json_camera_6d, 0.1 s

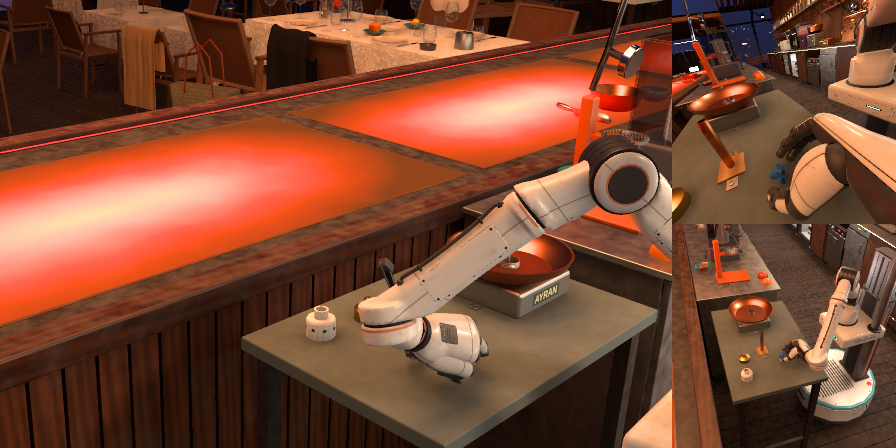R 183 235 1722, -12 41 90, 99 -1 13, 56, tips 21 30 176, 34 103 178, 9 110 177, -14 57 92, -31 56 82. Base. Camera 1673, 3 -93 -36
{"arm": {"position": [0.183, 0.235, 1.722], "rotation": [-0.062, -0.912, 0.406, 0.991, -0.009, 0.131], "gripper": 0.056, "thumb": [0.021, 0.030, 0.176], "index": [0.034, 0.103, 0.178], "middle": [0.009, 0.110, 0.177], "ring": [-0.014, 0.057, 0.092], "little": [-0.031, 0.056, 0.082]}, "base": [0.000, 0.000, 0.000]}

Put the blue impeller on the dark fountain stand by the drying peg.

{"arm": {"position": [0.184, 0.221, 1.717], "rotation": [-0.060, -0.912, 0.406, 0.991, -0.006, 0.132], "gripper": 0.055, "thumb": [0.021, 0.030, 0.176], "index": [0.034, 0.104, 0.178], "middle": [0.009, 0.107, 0.179], "ring": [-0.014, 0.057, 0.093], "little": [-0.030, 0.056, 0.083]}, "base": [0.000, 0.000, 0.000]}
